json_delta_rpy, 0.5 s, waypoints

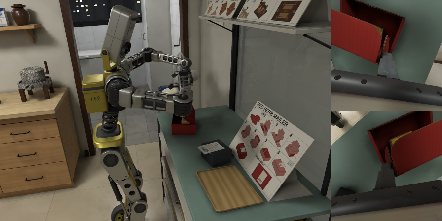R 420 -26 179, 8 24 -97, 41 88 25, 0. L 489 182 180, -7 -24 -97, 21 95 -25, 0. Base. Camera 51 -1357 754, 17 90 -39, 98 -21 -6

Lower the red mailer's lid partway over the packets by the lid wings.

{"right": {"position": {"x": -43.0, "y": 16.2, "z": -48.3}, "rotation": {"roll": 0.5, "pitch": 0.2, "yaw": 0.2}}, "left": {"position": {"x": -44.0, "y": 11.9, "z": -49.1}, "rotation": {"roll": -0.3, "pitch": 0.6, "yaw": -0.3}}}
